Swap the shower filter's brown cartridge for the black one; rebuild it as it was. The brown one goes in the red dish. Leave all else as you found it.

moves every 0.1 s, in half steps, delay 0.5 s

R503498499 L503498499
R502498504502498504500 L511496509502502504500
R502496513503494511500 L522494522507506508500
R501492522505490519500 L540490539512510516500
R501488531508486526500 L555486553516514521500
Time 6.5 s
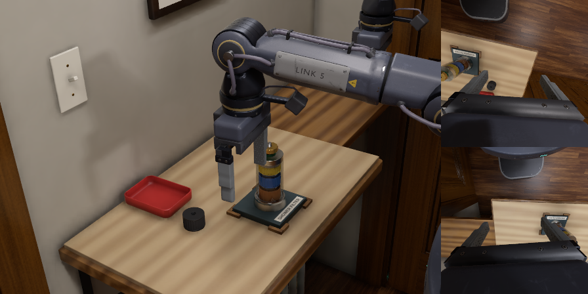C530 R574632538500600500454501411110e651580551 L503632451500600500454500411110e575584421

R501486535511484529500 L563484562518516524500
R500484537511482529500 L564484565520516525500
R499486534511482529500 L562484564520516525500
R498486536510484531500 L564484565520516525500
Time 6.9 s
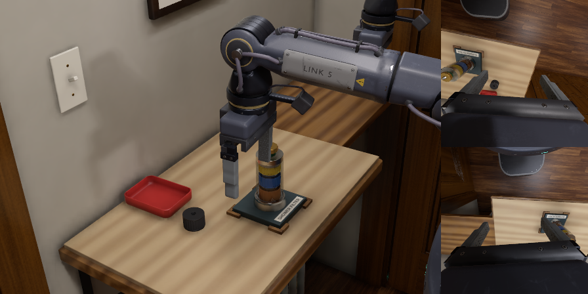C530 R574631539495600502456500410110e653580551 L506632454496600503451501413110e578583420

R501484535512484532500 L566482566520518525500
R501482535512484532500 L566482566520518525500
R500484528510486527500 L556484555518514522500
R500488523507488520500 L545488542513510517500
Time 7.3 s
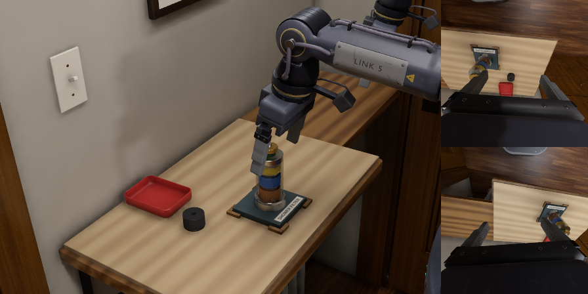C530 R573629546475597507467498405110e664581551 L518629467480596517442502419110e591581412

R499492513505492512500 L529492526507508511500
L512496511504504505500
hold
R500500500
